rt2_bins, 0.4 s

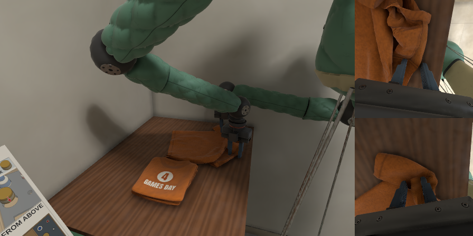R 620 -250 26, -3 -2 -100, -89 -46 4, 31. L 468 -113 15, 0 0 -100, -97 -26 0, 32. Base. Camera 26 563 501, 71 -59 -38, -65 -76 -4

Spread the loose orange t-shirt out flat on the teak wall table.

0 128 128 125 128 128 128 197 128 128 128 128 128 128 201 128 128 128
